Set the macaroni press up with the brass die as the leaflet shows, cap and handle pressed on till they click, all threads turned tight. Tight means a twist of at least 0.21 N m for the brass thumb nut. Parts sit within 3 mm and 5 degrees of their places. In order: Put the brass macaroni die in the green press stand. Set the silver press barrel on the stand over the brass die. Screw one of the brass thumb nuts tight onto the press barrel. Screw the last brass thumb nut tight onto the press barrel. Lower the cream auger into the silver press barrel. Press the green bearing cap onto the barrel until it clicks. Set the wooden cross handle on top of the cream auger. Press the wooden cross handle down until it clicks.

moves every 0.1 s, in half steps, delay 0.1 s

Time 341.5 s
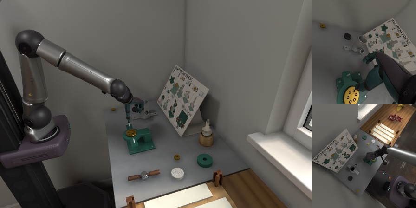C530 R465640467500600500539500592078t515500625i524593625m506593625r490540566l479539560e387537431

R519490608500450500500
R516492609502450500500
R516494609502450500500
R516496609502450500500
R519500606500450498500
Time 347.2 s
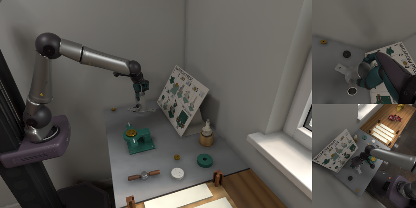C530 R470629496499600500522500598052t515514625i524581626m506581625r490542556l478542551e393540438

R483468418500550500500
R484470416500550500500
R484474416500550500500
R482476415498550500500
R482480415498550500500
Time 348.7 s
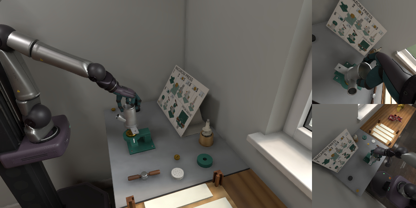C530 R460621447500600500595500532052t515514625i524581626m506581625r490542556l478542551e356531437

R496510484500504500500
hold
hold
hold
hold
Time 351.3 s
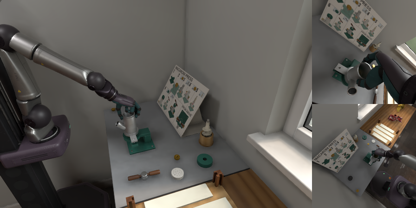C530 R460630445500600500596500528052t515514625i524581626m506581625r490542556l478542551e359531437

R499512498
R498512500
R498512500
R498512500
hold
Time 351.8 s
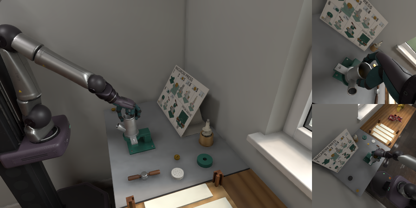C530 R460633445501600500596499528052t515514625i524581626m506581625r490542556l478542551e361531436

R498496500
hold
Rt503529493
hold
hold
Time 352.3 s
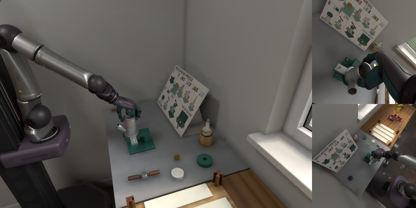C530 R460633445500600500596500528052t515514624i524581626m506581625r490542556l478542551e361531436

hold
R499500498t502523496i498488498m500488497
Rt501508499i499496499m500496499
Rt500499500i500501500m500501500
Rt500497500i500503500m500503500
Rt500495500i500505500m500505500
Rt499492500i500507500m500507500r500500503l500499502
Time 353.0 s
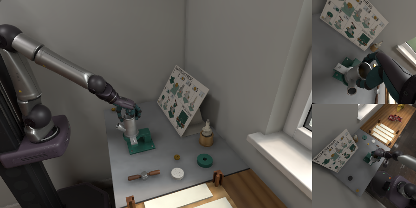C530 R460633445500600500596500528057t516511624i524584625m506584625r490542556l478542551e361531436

Rt499495500i500504500m500504500r500499504l501497503
Rt499498500i500501500m500501500r500498507l501498505
R498496500t500495500i500504500m500504500r500500504l500499503
R498482500r500500504l500500502
R498466500t500496500r500500502l500500502
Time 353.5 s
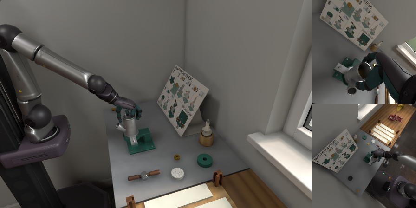C530 R460633445500600500596500528069t515505624i524589625m506589625r490541562l478539556e361531436

R498452500t500499500m500501500r500500502
R498450500r500500502l501500502
R500462498l501500502
Rr500499501
hold
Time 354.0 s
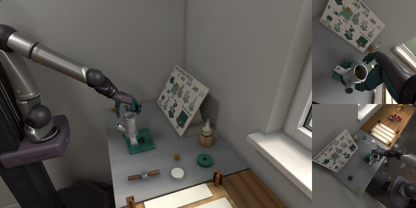C530 R460625445501600500596499528076t515501624i524592625m506592625r490541565l479539559e356531437

hold
R498498500
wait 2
Rt500499500i499502500m500494499
Rt500494500i496506500m499474491
Rt500490499i493510499m499459473
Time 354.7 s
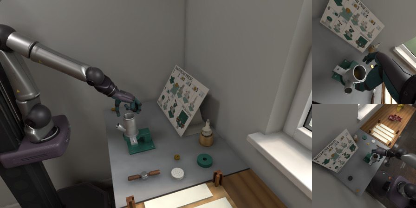C530 R460624445500600500596499528076t515501624i524593625m506591625r490540566l479539559e356531437

Rt500489498i493510498m500461457
Rt500492499i497507499m500477459
Ri498504499m501492476
Ri498501500m501498491
hold
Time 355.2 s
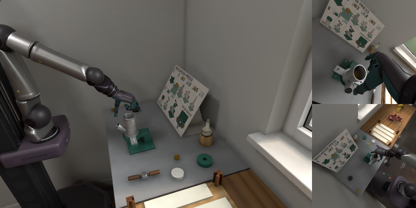C530 R460624445500600500596499528072t515488623i517606624m506544577r490540566l479539559e356531437

hold
R488504522498490500500t500510502i499494502
R477508544498480500500t500517502i500489502
R468512562497468497500i500488501
R464512570495460497500t500511500i500489500
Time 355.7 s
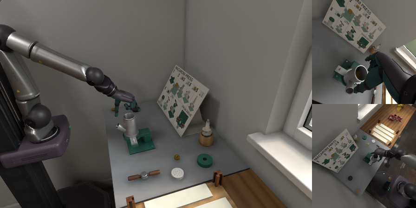C530 R458625449501600499594500534055t515500625i515597626m506544575r490540566l479539559e355531437

R464514571493454496500t500508499i500490499
R464514571493450496500t500510499i500489500
R462516571495450497500t500510500i500488500
R462516571495450497500t500506500i500494500m500500499
R462516571495450495500t501520497i501480497m500500497r500500498l500500498
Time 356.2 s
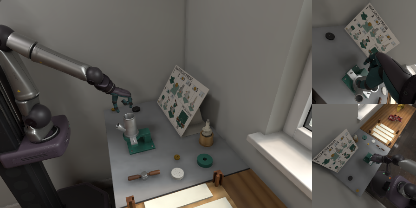C530 R451628463504600495579500561032t515515624i515580625m506544575r490540566l479539559e354531437

R464516571495450495500t500499500i500498500m500500499r500500501l500500501
R464518570495450495500t501516497i502482497m500500499r500500499l500500499
R464518570497450495500t499492501i499507501m500500502r500500501l500500501
R464518570498450493500
R462518569498450493500
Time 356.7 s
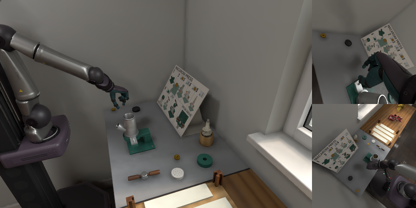C530 R445631477509599494554500584017t515524623i516569624m506543574r490540565l478539559e357531437

R462520569498450493500
R463520567498450493500i500501500
R465520568498450493500
R465522568500450492500
R465522568500450492500t501500500
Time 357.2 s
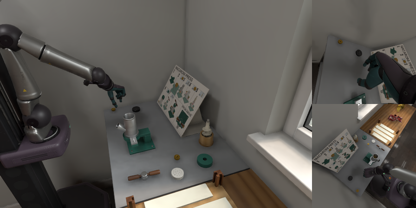C530 R438635491516599496522500598028t514517624i515576625m506543575r490540566l478539559e363532438

R463524567500450492500
R463524567500450492500
R465526566501450494500
R465526566501452494500
R466528564501452494500
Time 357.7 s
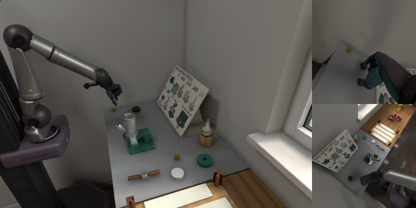C530 R431640505521598502488500599028t515517624i515576625m506543575r490540566l478539559e372533440

R466530564504450493500
R466532564504450493500
R466534562504450493500
R467534560504450493500
R467538558506450493500
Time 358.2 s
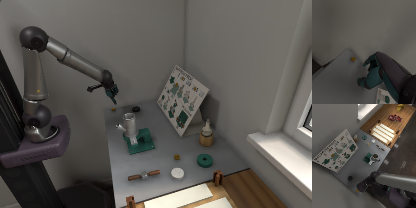C530 R425647519524596511456500590028t515517624i515576625m506543575r490540566l478539559e384536444

R470540556506450493500
R473546553505450495500
R473550551505452495500
R477556544505454495500
R479558534505458495500
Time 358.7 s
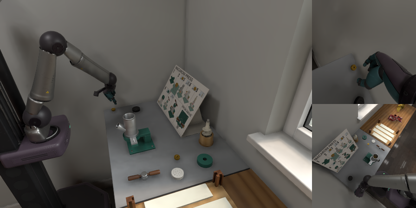C530 R420655529522595521431500572028t515517624i515576625m506543575r490540566l478539559e395542449

R487558521505468497500
R493552513505478497500
R497536505502488499500
R498518501
hold
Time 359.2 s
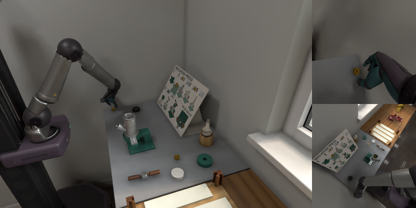C530 R418666535519594528417500555028t515517624i515576625m506543575r490540566l478539559e407550455

hold
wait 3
R499498496
hold
hold
hold
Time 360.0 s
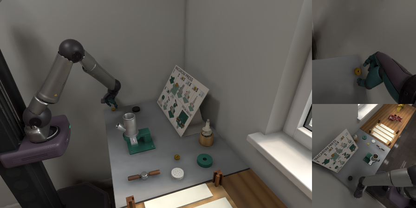C530 R417666535519594528417500555028t515517624i515576625m506543575r490540566l478539559e408551455

R499506498
R499514498t500505500i500496500
R499526498m500500499
R499534498m500500499
R499528498t500504500i500496500
Rt500499500i500501500m500500501
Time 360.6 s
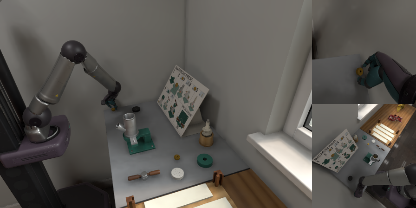C530 R417670534519594528417500555022t515521624i515573625m506543574r490540566l478539559e410553455

Rt500505499i501495499m500501500l501500499
Rt500505500i500495500m500500501l501500500
Rt500511500i500489500
Rt500509501i500491501
Rt500501499i500499499
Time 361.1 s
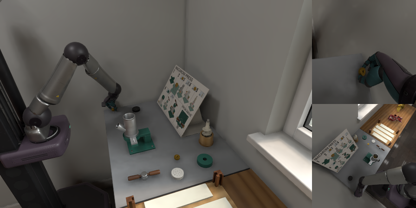C530 R417672534519594528417500555013t515527625i515567626m506543574r490540566l479539559e411554455

Rt500506497i501494497m500500497r500500498l500500498
Rt501512496i502489496r500500497
Ri502489497m500500497l501500497
Rt501513497i501488497m500500497r500500497l501501497
Rt501510498i501489498m500500497r500500497
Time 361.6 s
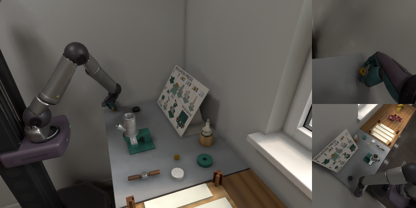C530 R417672534519594528417500555011t515528624i516566625m506543572r490540563l479539557e411554456

Rt500506499i500494499m500500497l500500498
Rt501504499i501495499m500500497r500500497l500500498
Rm500500497
Rm500500497r500501498
R499496498t500506499m500501498l500501499
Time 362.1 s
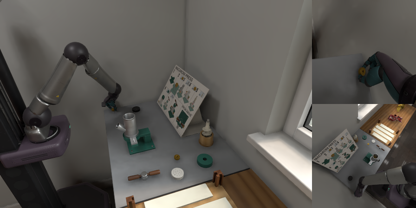C530 R417672534519594528417500555012t515527624i515566625m507544567r490540559l479540553e411554456

R501478496500504500500
R502456490500508500500
R510436476500520500500
R519426457500530500500e432442457
R529426439500540500500
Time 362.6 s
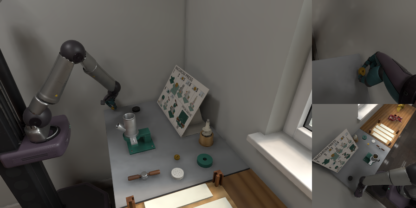C530 R418665533521594527420500560013t515527624i515566625m507544565r490541558l478541553e405548451

R537432425500546500500
R541440417500550500500
R544448412500550500500t501507498i501494498r500501499
R545456408500550500500t501508498i501492498m500500499l500501499
R548460407500550500500t501510498i501491498r500501498
